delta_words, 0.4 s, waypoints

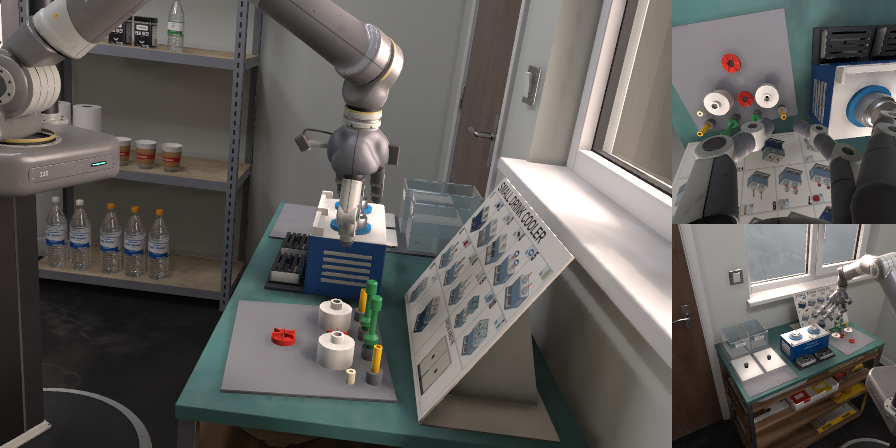R 60 327 1010, 2 99 11, 16 -11 98, 26, tips 0 -26 176, 30 122 159, 0 23 178, -30 125 157. Base. Camera 507, 3 31 95, 99 -11 0

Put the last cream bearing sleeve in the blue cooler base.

R right 5 down 57 near 156 tipaway 2 cw 5 open 1t500500500i500503497m500500500r500500500
